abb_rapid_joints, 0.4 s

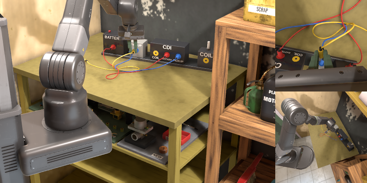R joints -48 52 74 0 37 -11, 533 436 83, 20 23 -95, -85 52 -5, 12. Torso joints 480. Base. Camera -347 -1293 811, 42 80 -43, 89 -46 -1
MoveAbsJ [-48.4,51.6,73.7,0.2,37.0,-11.0], vmax, fine, tool0;
g_MoveTo 12.1;
Set_torso [480.0];
Set_base [0.0,0.0,0.0];

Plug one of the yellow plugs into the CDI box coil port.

MoveAbsJ [-42.5,53.2,72.7,-1.2,36.7,0.3], vmax, fine, tool0;
g_MoveTo 0.1;
